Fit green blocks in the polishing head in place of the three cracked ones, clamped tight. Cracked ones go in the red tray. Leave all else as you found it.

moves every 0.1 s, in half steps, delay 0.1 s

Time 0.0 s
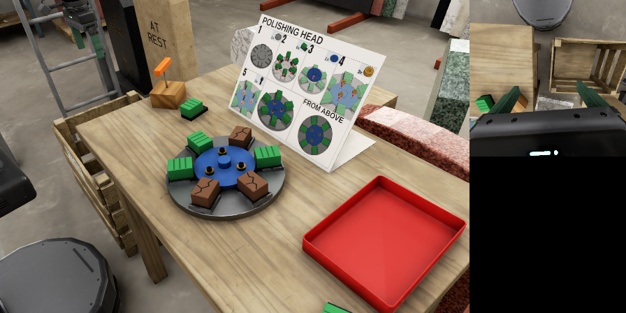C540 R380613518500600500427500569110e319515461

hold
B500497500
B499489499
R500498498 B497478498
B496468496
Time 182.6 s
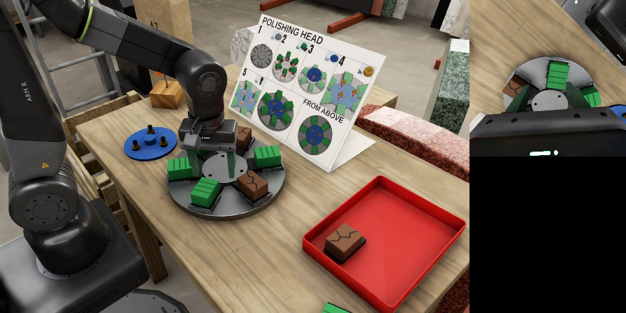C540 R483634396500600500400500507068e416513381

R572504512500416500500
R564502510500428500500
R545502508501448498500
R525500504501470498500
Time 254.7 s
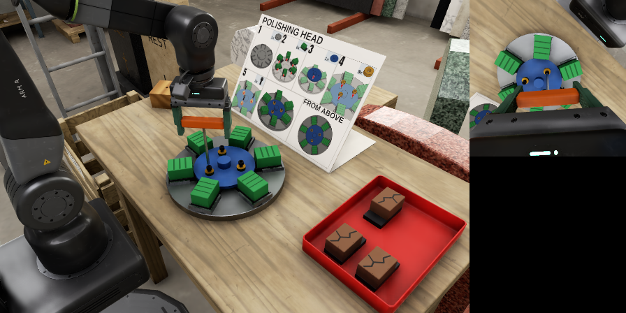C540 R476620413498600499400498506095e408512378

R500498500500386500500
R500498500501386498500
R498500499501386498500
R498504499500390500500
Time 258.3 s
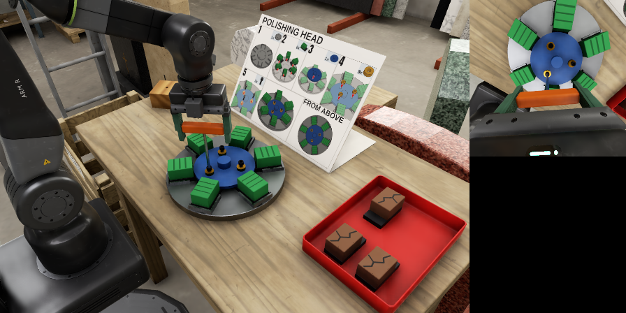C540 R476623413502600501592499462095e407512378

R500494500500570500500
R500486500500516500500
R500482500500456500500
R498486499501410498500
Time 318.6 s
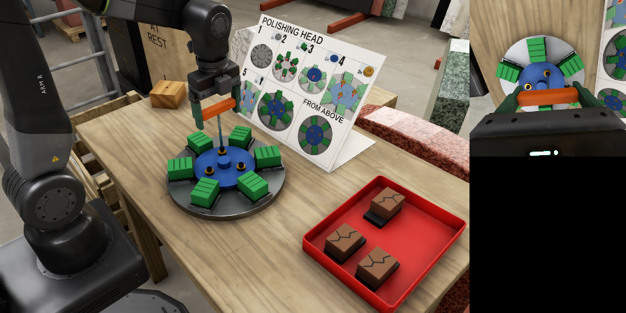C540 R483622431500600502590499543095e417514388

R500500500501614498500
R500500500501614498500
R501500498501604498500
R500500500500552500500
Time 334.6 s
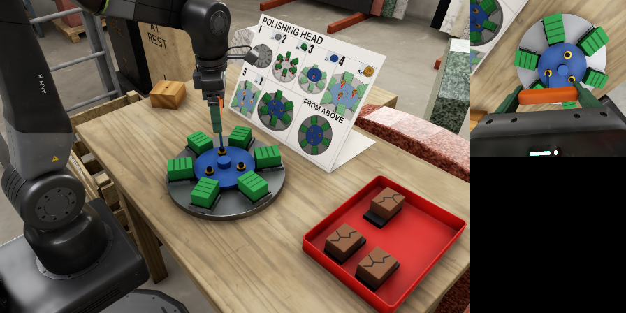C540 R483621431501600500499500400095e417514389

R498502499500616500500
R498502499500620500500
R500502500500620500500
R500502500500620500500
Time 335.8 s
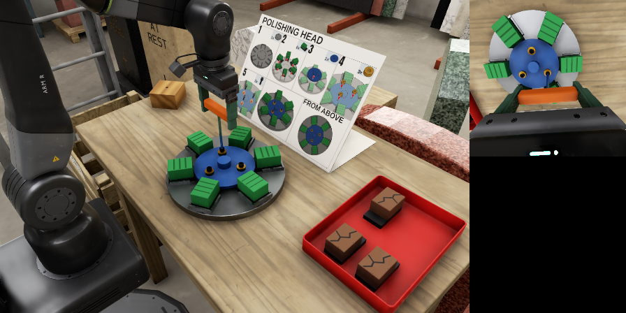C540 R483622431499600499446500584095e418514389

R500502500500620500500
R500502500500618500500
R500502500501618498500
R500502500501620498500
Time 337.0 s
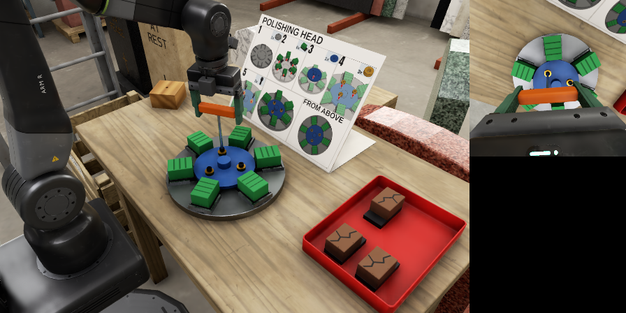C540 R483622431501600501588500453095e417514388

R500482500500456497500
R497486500500410497500
R497492500500390500500
R498498499499386502500
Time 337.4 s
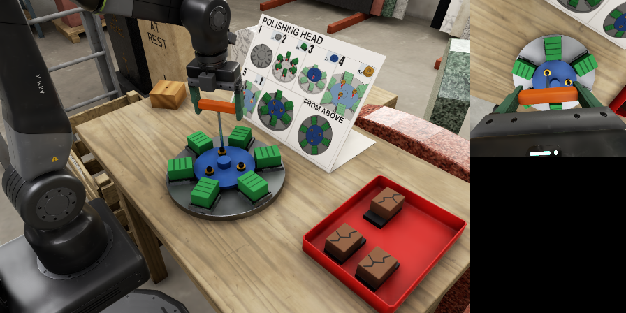C540 R483619431502600501597499475095e415513387

R498500499500386500500
R498500499502386501500
R498498499500386500500
R498498499500386500500
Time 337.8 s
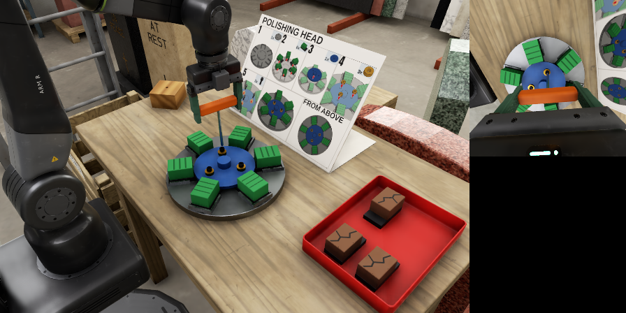C540 R483619431500600502582499557095e416513387

R498498499500386500500
R500500497500386500500
R500500497500386500500
R498498499500386500500
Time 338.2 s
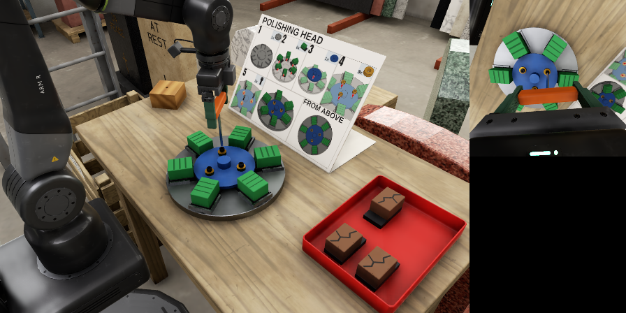C540 R483619431499600501511499599095e416513388

R500498500500386500500
R500498500500386500500
R498500499500386500500
R498500499500386500500
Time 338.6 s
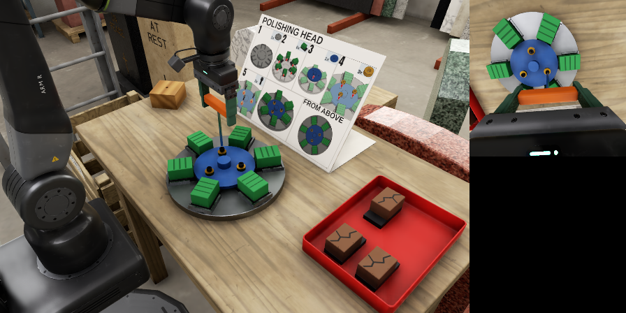C540 R483619431498600499424499565095e417513388

R500498497500386500500
R501498498500386500500
R500498500500386500500
R498500499501386498500
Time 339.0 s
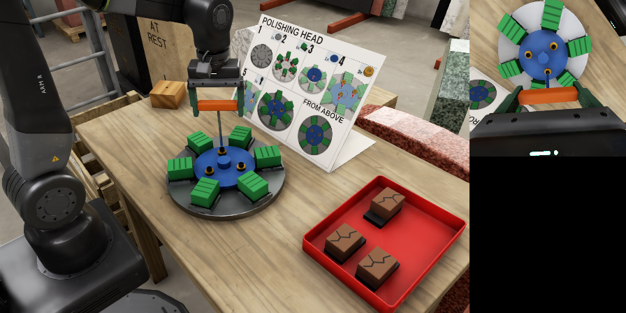C540 R483619431499600498401499485095e417513388

R498500499501386498500
R500498500500386500500
R500500500500386500500
R500502500500392500500
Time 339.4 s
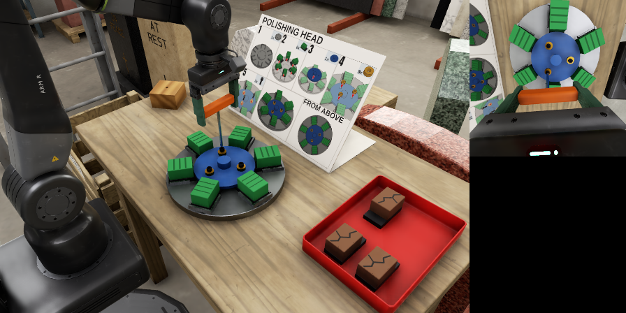C540 R483619431501600499438499421095e416513388

R498504499500418500500
R498508499500448500500
R498512499500476500500
R498514499
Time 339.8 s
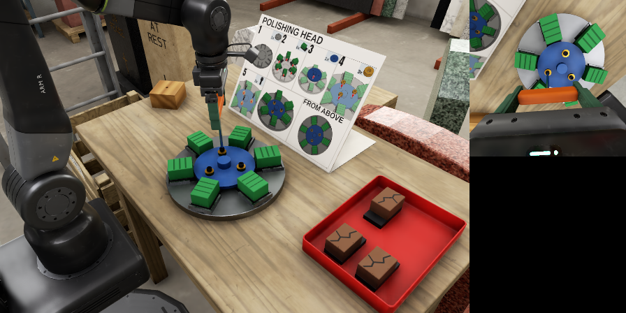C540 R483620431501600499496499400095e416513388

hold
R498502499500500500500
hold
hold
R501500498500548500500
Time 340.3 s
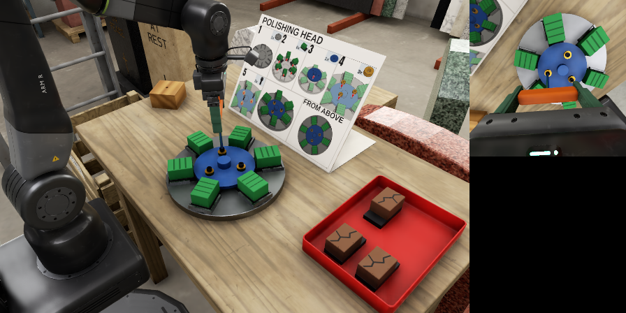C540 R483622431502600500499500400095e417514389

R501502498500598500500
R498502499500616500500
R498502499500618500500
R498502499500618500500
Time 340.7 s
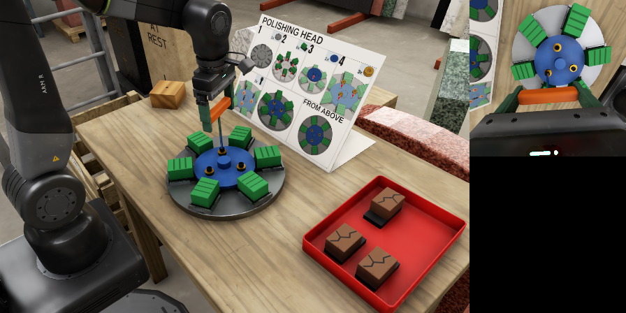C540 R483622431501600499445500417095e417514389

R500500500500618500500
R500500500500618500500
R498500499500616500500
R498502499500616500500
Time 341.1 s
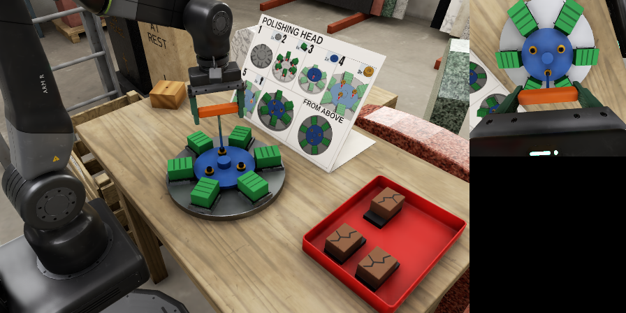C540 R483622431499600498400499491095e418514389

R498502499500618500500
R500502500500618500500
R500502500500618500500
R500502500501618498500
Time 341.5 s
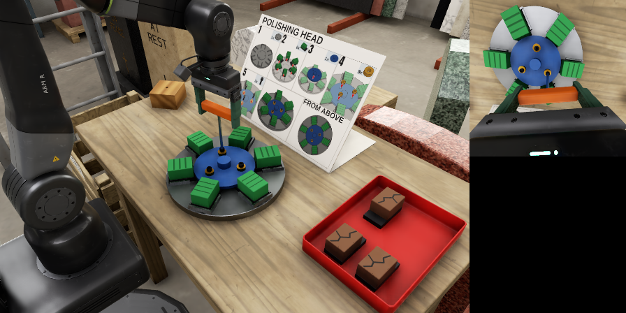C540 R483622431498600499430499571095e418514389

R500502500501616498500
R500502500500616500500
R500502500500618500500
R500502500498618499500
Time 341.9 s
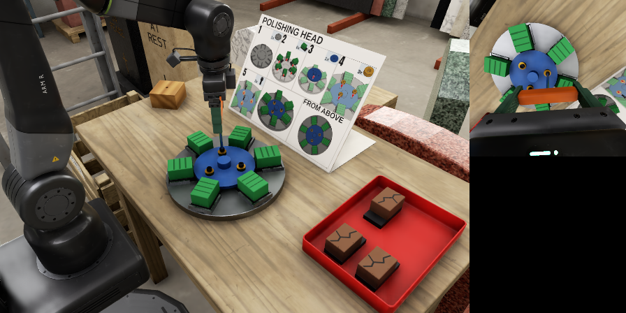C540 R483622431498600501510499599095e418514389

R500502500500618497500
R500502500500616497500
R501500498500616500500
R503500500500618500500
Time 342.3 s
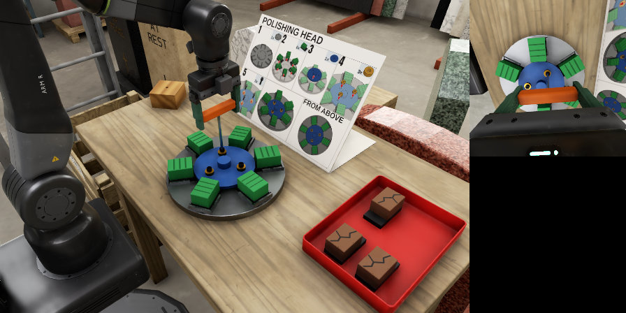C540 R483622431500600501589500546095e417514389

R501500498498618499500
R500500500498616499500
R501500498500608497500
R501492498498568499500
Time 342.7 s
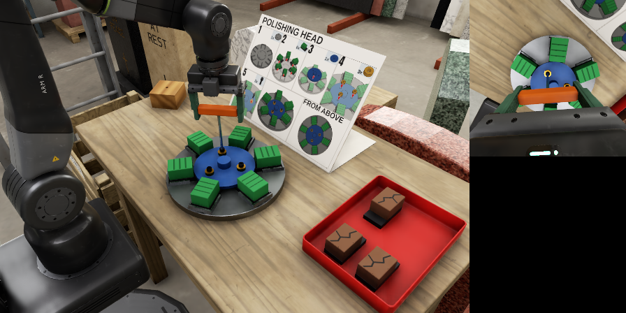C540 R483622431500600501596500471095e417514389

R501484498500518500500
R498482499501458498500
R498486499501410498500
R498492499500388500500
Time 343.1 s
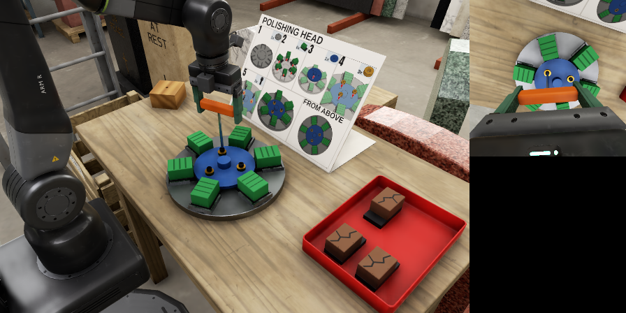C540 R483619431501600501593499464095e416513387

R498498499500386500500
R498500499500386500500
R498500499500386500500
R498498499500386500500
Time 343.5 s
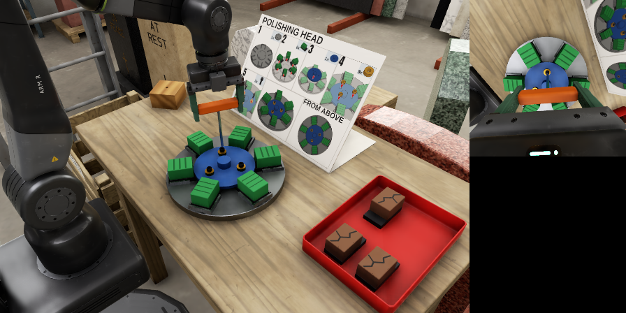C540 R483619431500600501593499538095e416513387

R498498499500386500500
R498498499500386500500
R498500499500386500500
R498498499500386500500
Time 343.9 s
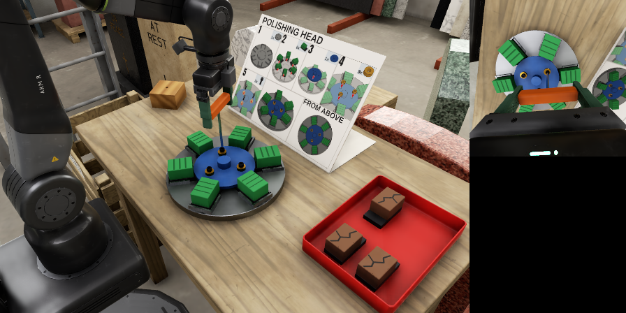C540 R483619431499600501532499595095e416513388

R500498500500386500500
R500498500500386500500
R498500499500386500500
R500500497500386500500
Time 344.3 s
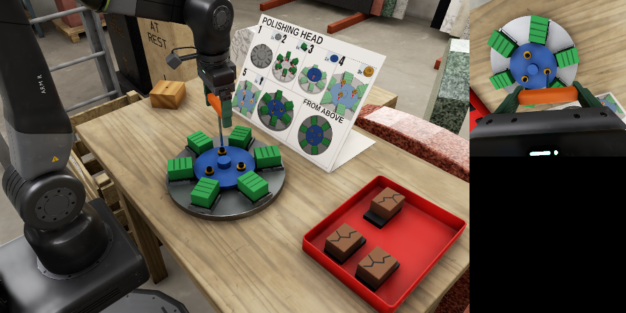C540 R483619431498600500449499586095e417513388

R500498497500386500500
R498498499500386500500
R500498500500386500500
R500500500500386500500
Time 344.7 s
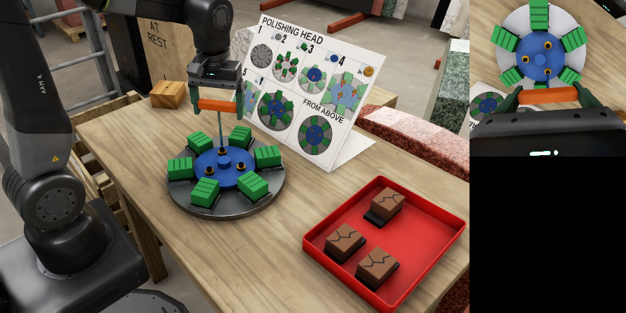C540 R483619431499600499400499506095e417513388

R500500500500386500500
R498498499500386500500
R498498499501386498500
R500500500501386498500
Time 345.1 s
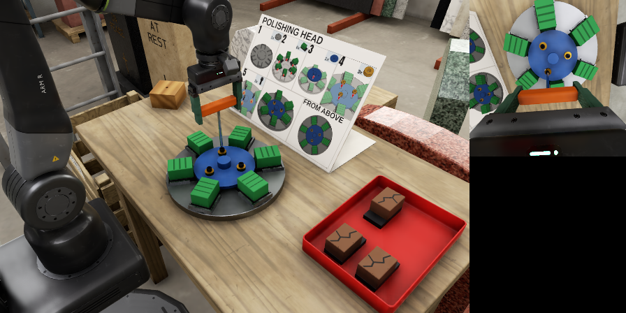C540 R483619431500600498423499437095e416513388

R500502500500390500500
R498506499500418500500
R498508499500450500500
R498510499500476500500
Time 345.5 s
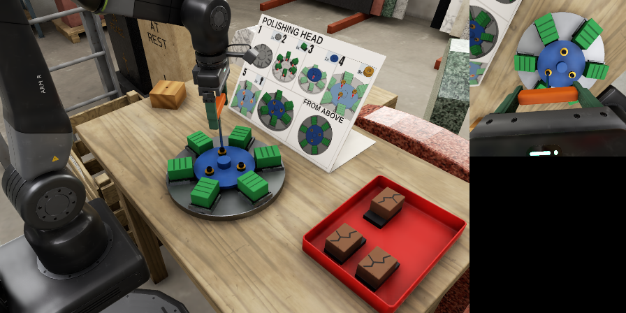C540 R483620431501600499488499401095e416513388

R500512500
R500510500
R498504499500500500500
hold
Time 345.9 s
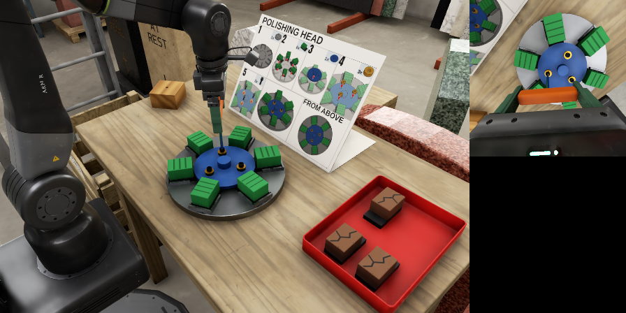C540 R483622431501600499499499400095e417514389

hold
R501500498500550500500
R500500497500598500500
R498500499500616500500
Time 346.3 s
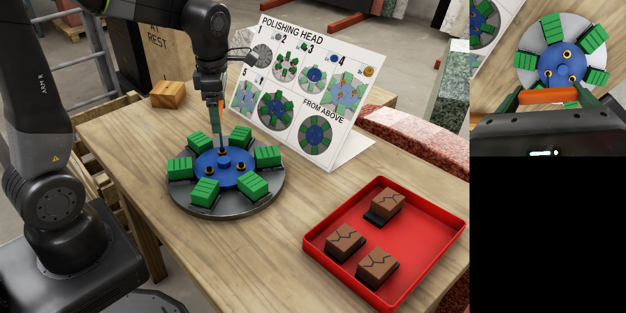C540 R483622431501600499485500401095e417514389

R498500499500616500500
R500500500500616500500
R500500500500618500500
R498500499500618500500
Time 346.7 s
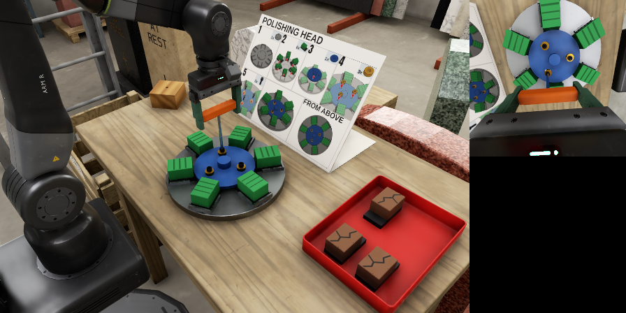C540 R483622431500600498409499458095e418514389

R498500499500618500500
R498500499500616500500
R500500500500616500500
R500500500501618498500
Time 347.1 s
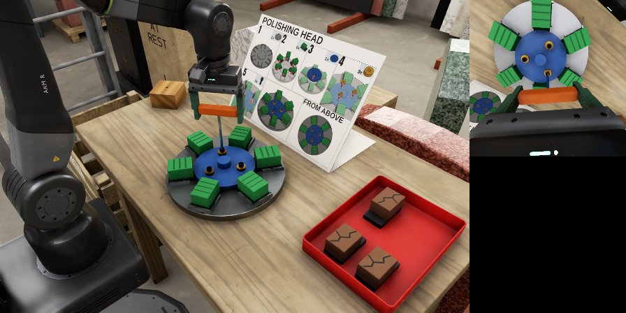C540 R483622431499600499406499533095e418514389

R499500502501618498500
R500500500501618498500
R500500500500616500500
R500500500500616500500
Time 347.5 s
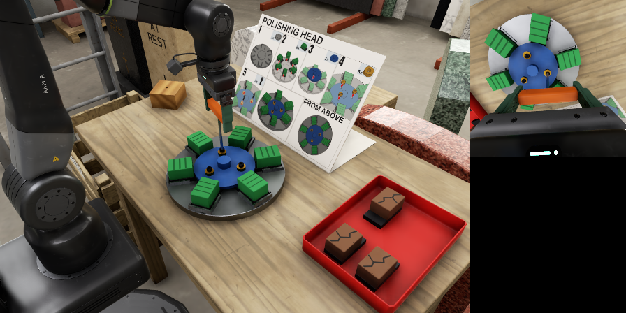C540 R483622431498600500467500594095e418514389

R500500500500618497500
R500500500500618497500
R500500500500616500500
R503500500500616500500
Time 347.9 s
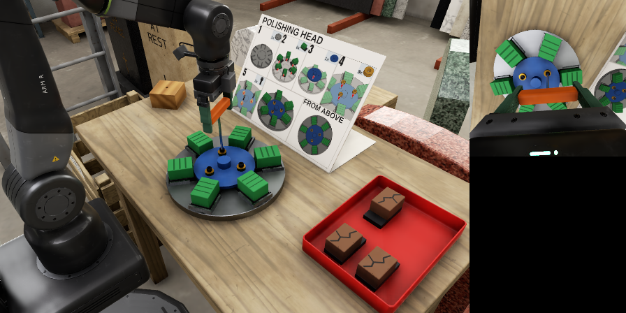C540 R483622431499600501552500586095e418514389

R500500500500618500500
R500500500500618497500
R500500500500618497500
R501500498500618500500
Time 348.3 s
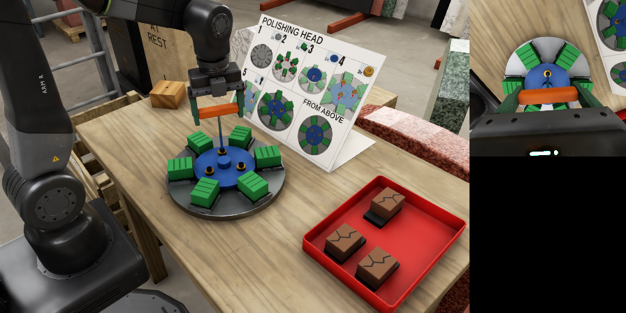C540 R483622431500600501599500515095e417514389

R501500498500608500500
R501500498500560500500
R500498500498510499500
R500492500498494499500
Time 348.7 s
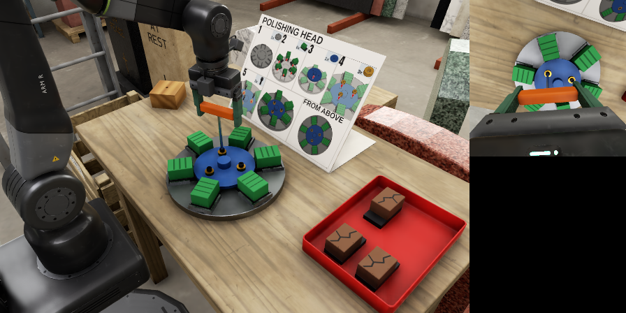C540 R483622431501600501585500447095e417514389

R498482496501488498500
R496470486501454498500
R489464476500414500500
R483476461500394500500
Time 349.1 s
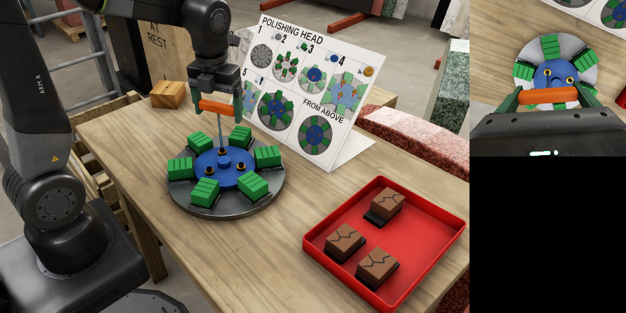C540 R483619430501600501593499463095e415513387

R477492449500392500500
R476498443500392500500
R478500444500392500500
R482510455500392500500
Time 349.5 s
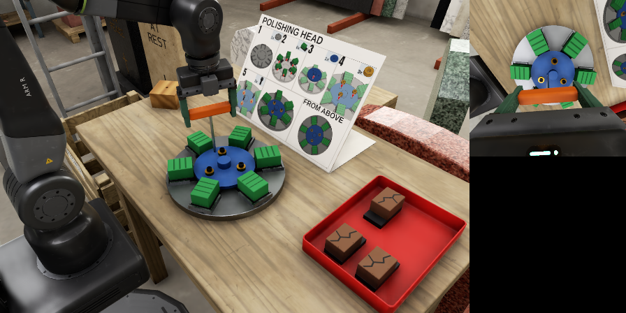C540 R479616420500600502591499541095e409512379

R486518469497392500500
R492514484497392500500
R497506495500392500500
R500500500500392500500
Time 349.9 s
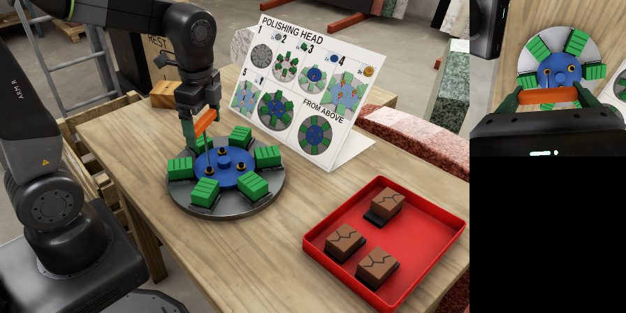C540 R476619413499600501533500594095e406511377

R500498500500392500500
R500498500500392500500
R501498498500392500500
R501500498500392500500
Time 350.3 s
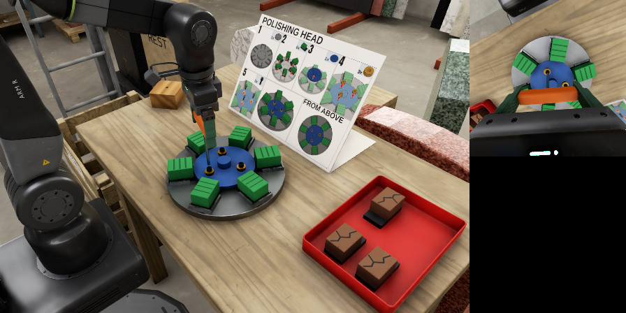C540 R476619413499600500445499584095e407511377

R500500500500392500500
R498498499500392500500
R498498499500392500500
R500502500500392500500
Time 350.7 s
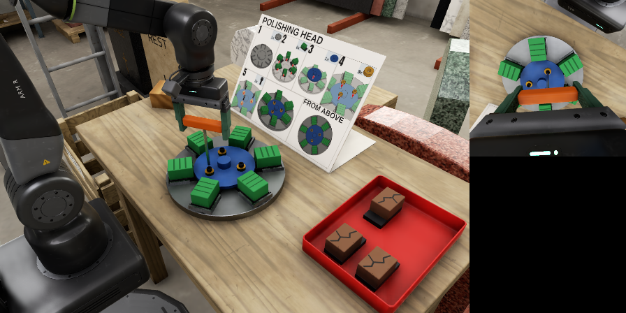C540 R476619413499600499404499527095e407511377

R500506500500398500500
R500516500500436500500
R500522500
R500514500
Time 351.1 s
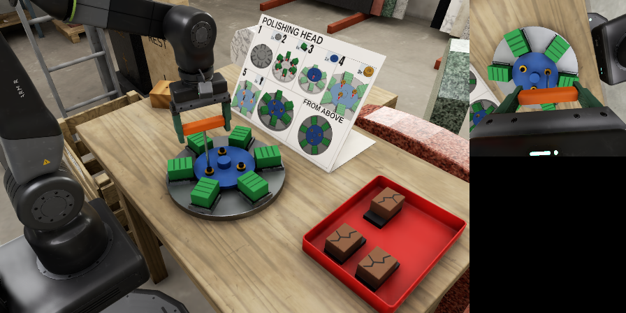C540 R476621413500600498408499460095e408512379

R498504499500500500500
hold
hold
R500500500500540500500
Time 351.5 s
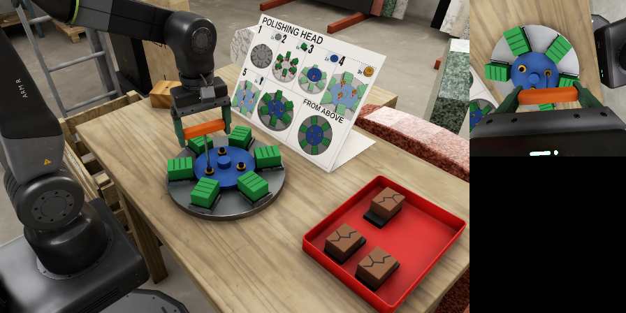C540 R476622412500600499409500459095e408512379

R500500500500582500500
R500500500500596500500
R500500500500594500500
R500500500500592500500
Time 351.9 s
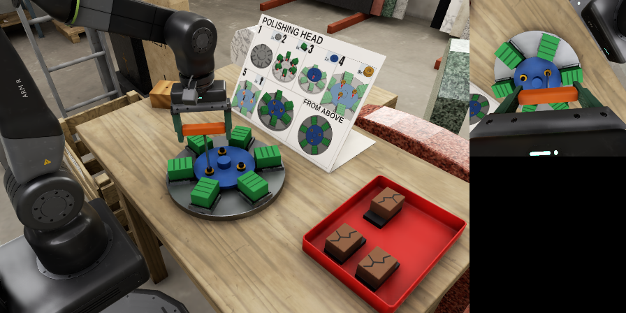C540 R476622412499600499400499505095e408512379

R500500500500588500500
R500500500500580500500
R500500500500572500500
R500500500500564500500
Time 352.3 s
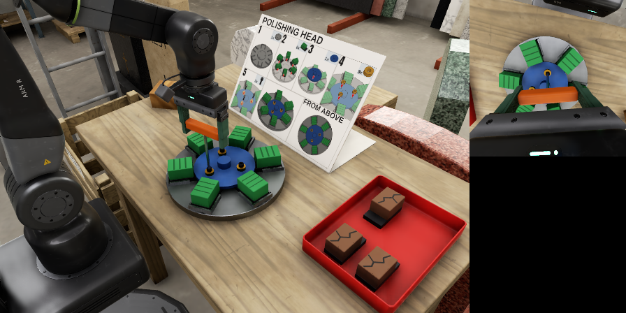C540 R476622412498600499422499563095e409512379

R500500500500554500500
R500500500500542500500
R500500500500530500500
R500500500500518500500
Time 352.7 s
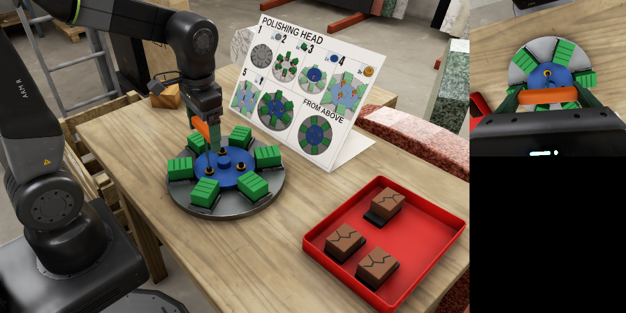C540 R476622413498600500450499587095e408512379

hold
hold
R500498500500498500500
R500494500500492500500
